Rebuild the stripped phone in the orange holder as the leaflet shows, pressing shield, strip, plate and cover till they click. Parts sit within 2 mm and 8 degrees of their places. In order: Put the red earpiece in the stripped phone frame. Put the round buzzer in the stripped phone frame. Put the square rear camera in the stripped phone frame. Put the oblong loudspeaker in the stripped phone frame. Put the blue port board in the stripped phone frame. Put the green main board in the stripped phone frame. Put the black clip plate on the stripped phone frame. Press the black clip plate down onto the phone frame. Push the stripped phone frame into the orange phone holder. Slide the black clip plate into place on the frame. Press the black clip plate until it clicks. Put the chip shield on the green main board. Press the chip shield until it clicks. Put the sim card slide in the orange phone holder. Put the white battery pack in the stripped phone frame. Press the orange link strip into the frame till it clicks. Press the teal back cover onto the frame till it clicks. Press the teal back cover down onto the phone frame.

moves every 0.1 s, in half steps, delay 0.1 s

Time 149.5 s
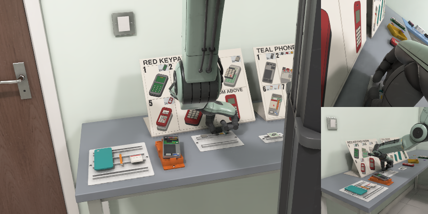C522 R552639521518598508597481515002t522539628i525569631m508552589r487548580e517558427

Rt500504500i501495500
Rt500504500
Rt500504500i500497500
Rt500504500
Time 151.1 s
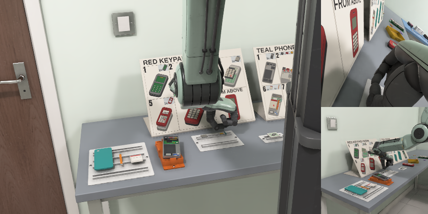C522 R552635521518598508597481515000t522547628i525562631m508552583r487550574e517559425

R500484492t500487501i498517500r500499506
R502486487t500488502m500500503
R503486483t500493501m500500503
R502488482t500497499m500500504
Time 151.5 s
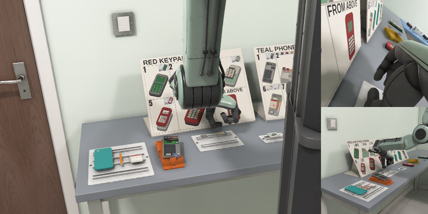C522 R552631519518598508597481515010t522535629i523578630m508552586r487549579e517560423

R500494489t500499499
hold
R500500500
hold
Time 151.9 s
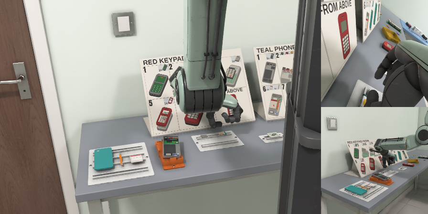C522 R552630517518598508597481515014t522533629i523580631m508552590r487549580e518561419

R501500501
R500500506
R498502513497502500500
R498508515496502501500
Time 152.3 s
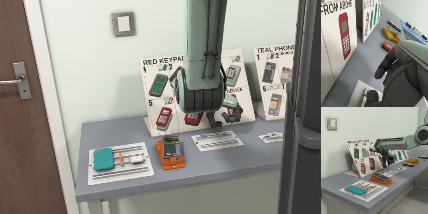C522 R552630517518598508597481514014t522533629i523580631m508552590r487549580e518561420

R500510514
R500514508496502501500
R500516506494502503500
R500518506496502504500
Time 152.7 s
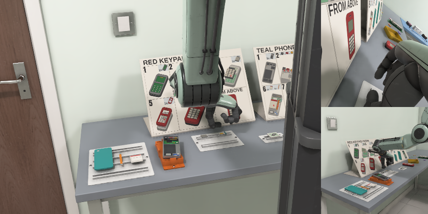C522 R552632520517598505597482514014t522533629i523580631m508552590r487549580e517559426

R501524504494502503500
R500524503
R500522500499500501500
R499512499
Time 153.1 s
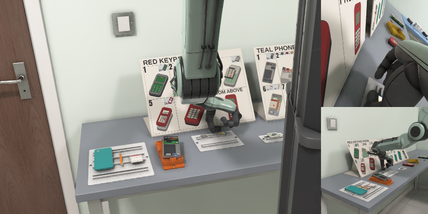C522 R552637521516599501598484513014t522533629i523580631m508552590r487549580e517557431

hold
hold
R500500500
Rt500502500i500498500
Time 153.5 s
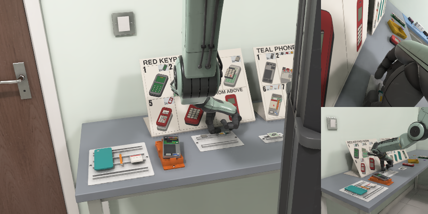C522 R552639521515599501598485513014t522533629i523580631m508552590r487549580e517556431

Rt500505500i500495500
hold
Ri500495500
Rt500502500i501495500
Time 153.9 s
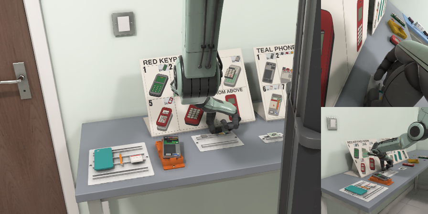C522 R552639521515599501598485513008t522537629i524576631m508552590r487549580e517556431

Ri501495500
Rt500502500i501495500
Rt500502500i500495500
Rt500503500i500495500
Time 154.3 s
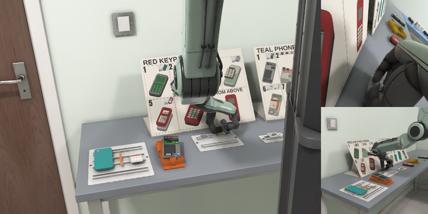C522 R552639521515599501598485513003t522539629i525570631m508552590r487549580e517556431

Rt500504500i500495500
Rt500505500i501495500
Rt500505500
R500498500t500505500
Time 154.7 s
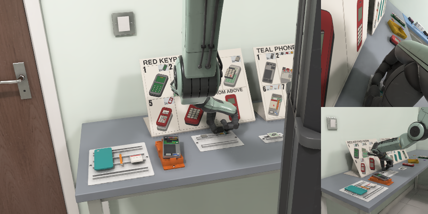C522 R552639521515599501598485513000t522544629i525563631m508552590r487549580e517556431

R500492500t500505500
R500486500t500505499
R500482500t500502498i500498498m500500499r500500499
R500482500i500497498m500500497r500500497
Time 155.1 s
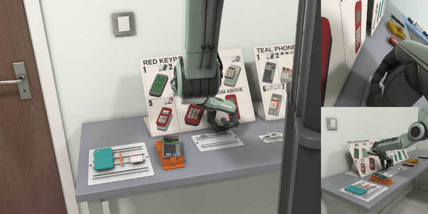C522 R552637521515599501598485513000t522548629i525563631m508552590r487549580e517557431

R500490500m500499496r500500496
Rt501502499m500500496
R500500500m500500496r500501497
hold
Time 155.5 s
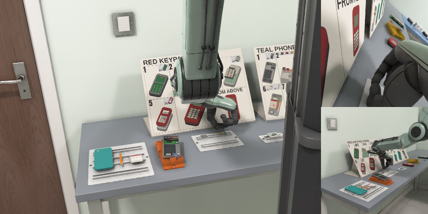C522 R552635521515599501598485513000t522547628i525562630m508552585r487549575e518557430

R500498500m500500498
R500492500t500498500i500503500m500500501r500500501
R500486497t500491500i499511500m500500503r500499504
R502484496t500486500i498517500m500501504r500499505
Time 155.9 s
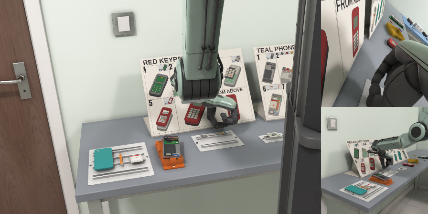C522 R552633521515599501598485513000t522545628i525566630m508552585r487549576e518557429

R502486493t500488501m500500503r500499504
R500486492t500493500m500500504
R500488492
R500492494
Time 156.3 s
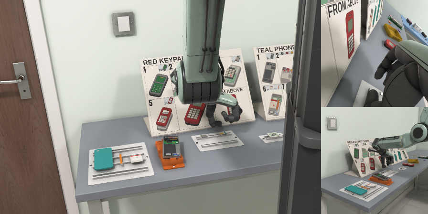C522 R552631519515599501598485513014t522533629i523580630m508552589r487548579e518558427

hold
hold
hold
R499488499500498500500
R496478496501492501500
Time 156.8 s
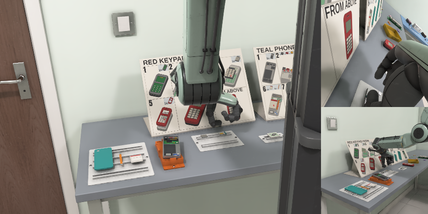C522 R552629519515599501598485514014t522533628i523580631m508552590r487548579e518559425

R490478490501486501500
R485486484501482501500
R479492481503476503500
R477494478504470504500
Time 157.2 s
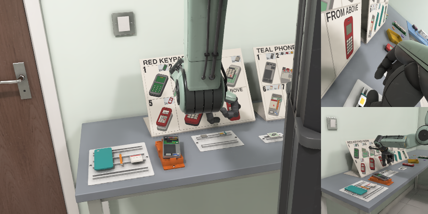C522 R549626516513599504596486524014t522533628i523580631m508552590r487548579e518561419

R477496475503468506500
R475500474503466506500
R477500475503464506500
R478500477503464506500
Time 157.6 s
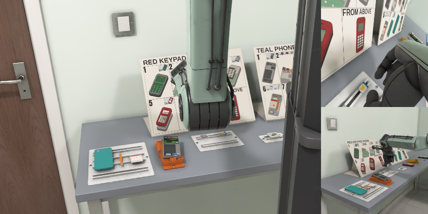C522 R544625511508599508587489548014t522533628i523580631m508552590r487548579e519564404

R477500478504464507500
R478502479504464507500
R480500478503464506500
R480500478501464507500
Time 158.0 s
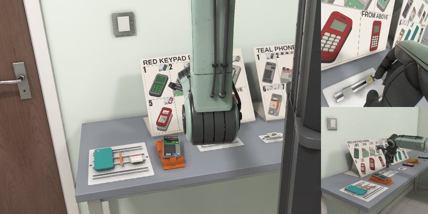C522 R538625506500599512569492572014t522533628i523580631m508552590r487548579e519566389

R481500480501464507500
R479500481501466507500
R478502479498466507500
R479502481498464507500
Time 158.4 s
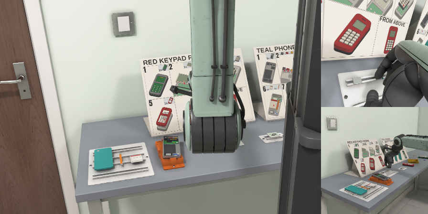C522 R533625502493599511550494586014t522533628i523580631m508552590r487548579e519565383

R479500481498464507500
R478500479498464507500
R477502478498464507500
R475502477498464507500
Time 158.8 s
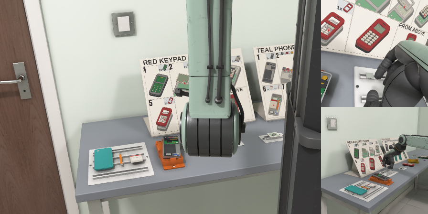C522 R528625498486599507525497597014t522533628i523580631m508552590r487548579e518565379

R474500478498466507500
R475500479497470506500
R479500481497476503500
R482500484497480503500
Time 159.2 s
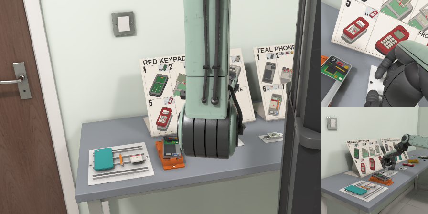C522 R522625493481598501501499600014t522533628i523580631m508552590r487548579e517565378

R485500487498484504500
R489500491498490504500
R495500494499496501500
R499500499
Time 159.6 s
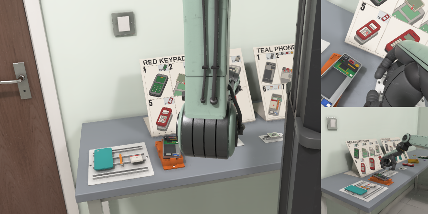C522 R519625490479598498491500600014t522533628i523580631m508552590r487548579e517565378

hold
hold
R499492501500494500500t500496500i499504500
R497486500501488499500t500493501i499507500
R493486501501482499500t500490502i499510501
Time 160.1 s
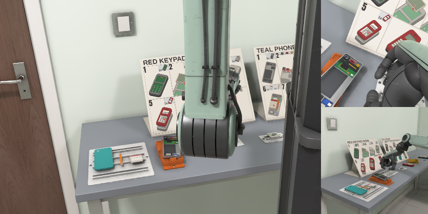C522 R519625490480598498489500599015t522532628i523581631m508552590r487548579e517565379

R489490502501476499500t496490507i498510506
R486494502503470497500t496489512i498509511
R483496502503466497500t496491513i498506511
R483496502503466497500t499496508i499504508
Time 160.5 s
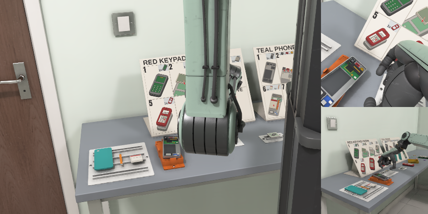C522 R517622490482598496471498596034t519519636i521594637m508552590r487548579e518565382

R483496502503464497500t500500503i499503504
R483498502504464499500t501500500
R484498501504464499500
R486498502503464500500t501498500
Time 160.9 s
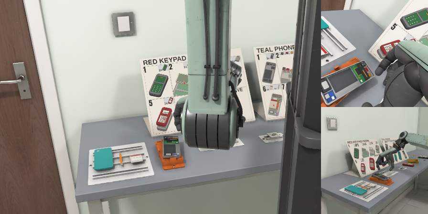C522 R513622491486599495444496583041t519515644i519599645m508552590r487548579e520566389

R486500502503464500500
R486500502504464499500
R484500501506464500500
R484498501504464502500
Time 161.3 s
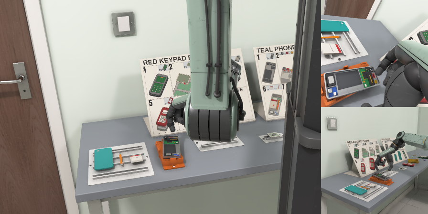C522 R510622491488599495425495566043t519513644i519599645m508552590r487548579e521565395

R487500501503464500500
R486500502504464502500
R484500501504464502500
R484500501504464502500
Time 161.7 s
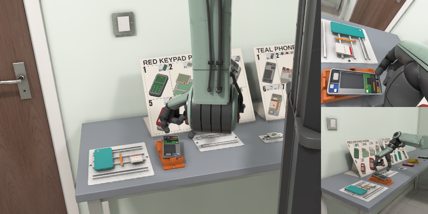C522 R507622491489599495409492540043t519513644i519599645m508552590r487548579e523564404

R484500501504464502500
R484502501504466502500
R484502501501470501500
R486502502501476501500
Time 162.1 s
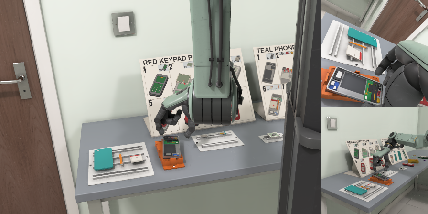C522 R503622492490599496402491517043t519513644i519599645m508552590r487548579e524563410

R489504502501482501500
R493506501501488501500
R497508500501494501500
hold
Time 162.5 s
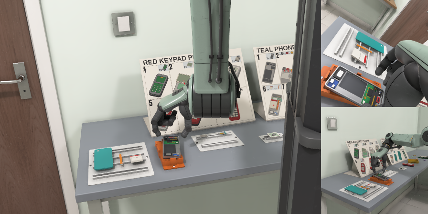C522 R501623492489599496401489501043t519513644i519599645m508552590r487548579e524562415

R500502500500500500500
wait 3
Rt500497502i500503502
Rt501490504i500511504
Rt501482504i500516504
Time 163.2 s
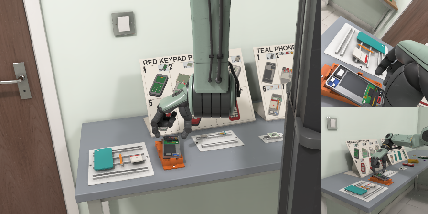C522 R501624492489599496401489501046t519512645i519601647m508552590r487548579e524562415

Rt501480502i501520501
Rt501484500
Rt499491499i501508499
hold
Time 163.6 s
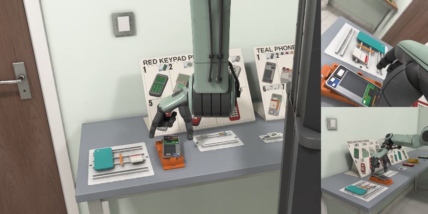C522 R501624492489599496401489501078t521490648i520622649m508552590r487548579e524562415

Ri500501500
hold
Rt500506501i500498500
Rt500510501i500495501
Rt500512501i500493501
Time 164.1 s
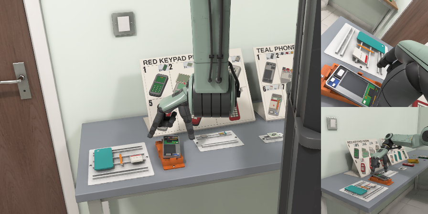C522 R501624492489599496401489501081t520488648i520624649m508552590r487548579e524562415

Rt500511500i500494500
Rt500511500i500494499
Rt500511500
Rt500507500i500494499
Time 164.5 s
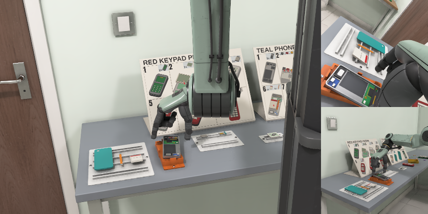C522 R501624492489599496401489501059t520503649i520612651m508552590r487548579e524562415

Rt499505500i499493499
Rt499504500i499491500
Rt500504500i500495500
Rt500499500i500499500
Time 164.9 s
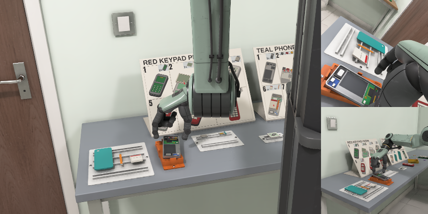C522 R501624492489599496401489501047t519511649i519603650m508552590r487548579e524562415

Rt501508500i501491500m500500498r500500499
Rt500501500i500498500m499500500r500500501
Rt500505500i500496500r499500500
Rt500498500i500502500m500500501r500500501
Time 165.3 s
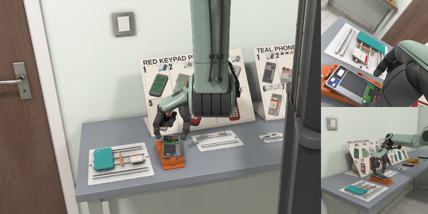C522 R501624492489599496401489501038t520516649i520596650m508552589r487548579e524562415

Rt500498500i500501500
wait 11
R499512499500500497500
R499524499502500496500
R499528499
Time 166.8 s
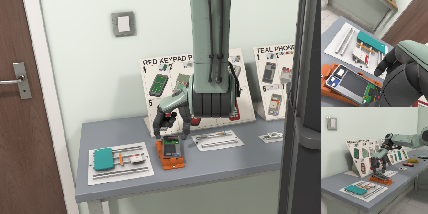C522 R501626492491599496400491501041t520514649i520598650m508552590r487548580e524562415

R499522499501500499500
R499512499
hold
hold
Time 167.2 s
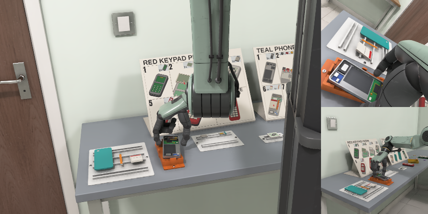C522 R501630492492600497400492501041t520514649i520598650m508552590r487548580e523562415

hold
Rt500504500i500497500
Rt500505500i500495500
Rt500505500
Rt500504500i500495500
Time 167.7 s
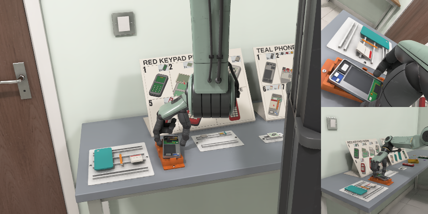C522 R501629492492600497400492501035t520518649i520594650m508552590r487548580e523562415

Rt500504500i500495500
Rt500499500i500499500
Rt500504499i500495499m500500499r500500499
Rt501511499i501490499m500500496r500500496
Rt501516498i502485498
Rm500500496r500500496
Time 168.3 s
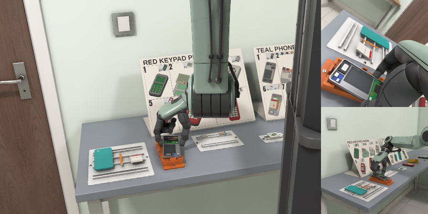C522 R501630492492600497400492501032t519520649i520591650m508552587r487548578e523562415

Rt501516497i502484497m500500496r500500497
Rm500500496r500500497
Rt501516498m500500496r500500497
Rm500500496r500501497
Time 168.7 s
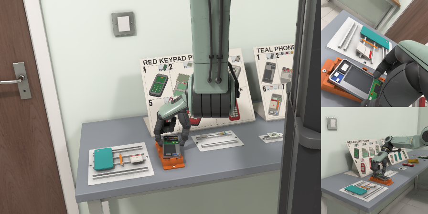C522 R501630492492600497400492501031t520521648i520590650m508553582r487548573e523562415

hold
R500498500m500500497r500501497
R500496500m500501497r500501497
R500496500
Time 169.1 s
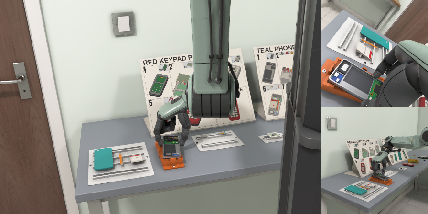C522 R501629492492600497400492501032t519521649i520590650m508553578r487550569e523562415

R500496500
R500496500m500501499r499502499
hold
hold
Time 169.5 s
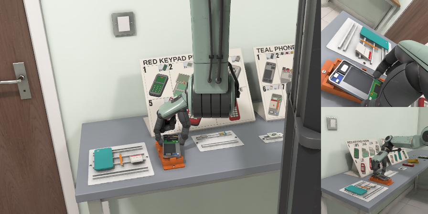C522 R501629492492600497400492501032t519521649i520590650m508554576r486552568e523562415

R499500499501496499500
R496500498500494497500
R496498498500492497500
R496498498500490497500
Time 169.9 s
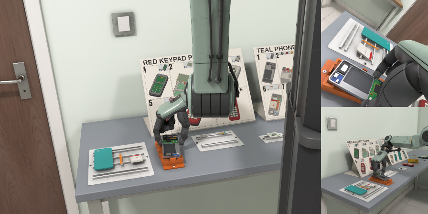C522 R500629492493600497400493498032t519521649i520590650m508554576r486552568e523562415

R493500498499490496500
R493500498499490496500
R492500497500488497500
R492500497500488497500
